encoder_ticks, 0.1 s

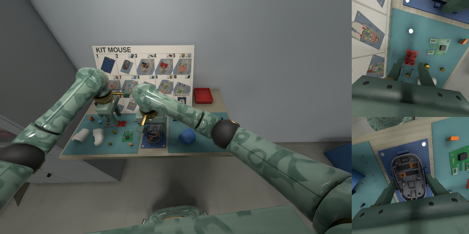R joints 64 -5 -61 76 96 -135 -60, 480 60 20, 1 0 -100, 8 100 0, 79. L joints 61 31 -44 89 110 -140 -3, 545 234 47, -1 0 -100, -100 9 1, 42. Torso joints 278. Base. Head -6 51. Camera 167 -7 486, 63 -7 -77, -11 -99 0
2778,1986,1351,2912,3135,509,1367,79,2747,2403,1546,3057,3295,450,2017,42,278,0,0,2048,1979,2625

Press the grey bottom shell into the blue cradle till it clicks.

2781,1985,1353,2907,3144,506,1368,86,2746,2402,1547,3056,3294,450,2016,42,278,0,0,2048,1978,2625
